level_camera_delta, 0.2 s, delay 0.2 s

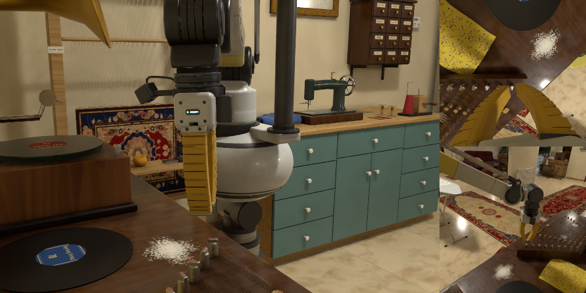R -24 211 585, 3 100 -2, 13 1 99, 12. Camera 343, 0 20 98, 100 0 0

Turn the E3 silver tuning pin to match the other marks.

R498507494502500504499
